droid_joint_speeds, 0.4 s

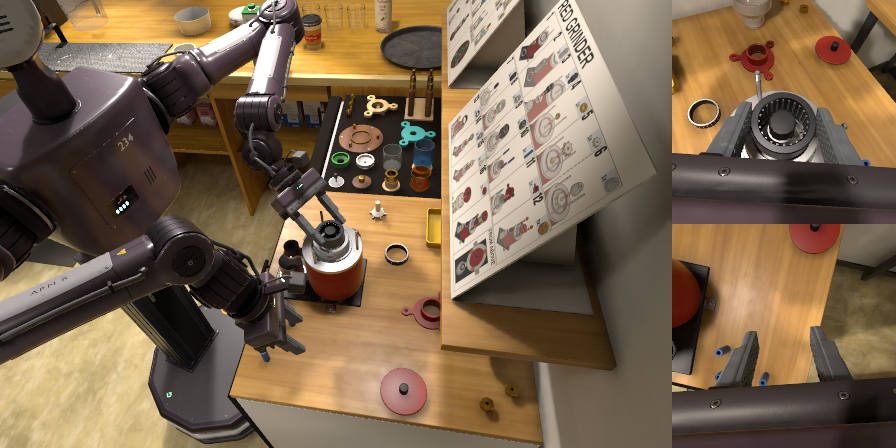R joints 115 40 -107 107 -66 5 -54, 538 -104 197, 32 20 -93, 53 -85 0, 47. L joints 113 59 -114 138 -50 -40 -38, 493 129 196, 76 -21 -62, -26 -97 1, 58. Torso joints 774. Base. Camera 778 -349 856, -32 57 -76, 91 41 -7

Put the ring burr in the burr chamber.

[0.00, 0.00, 0.00, 0.00, 0.00, 0.00, 0.00, 0.58, -0.05, -0.01, -0.03, -0.01, 0.06, -0.08, -0.06, 0.57, 0.000, 0.000, 0.000, 0.000]
